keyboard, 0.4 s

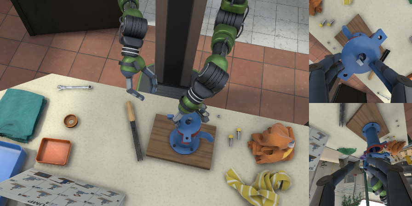R -21 951 533, 43 71 -56, 79 0 61, 30, tips 0 -24 146, 12 23 147, -12 23 146. L 130 1019 465, 0 100 0, -85 0 -53, 73, tips 0 44 145, 12 -50 146, -12 -43 147. Camera 1277, 1 89 46, 100 -1 0

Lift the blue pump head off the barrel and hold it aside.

L> a1 r24 x7 thumb 0 14 0 index 0 -11 0 middle 0 -10 -1
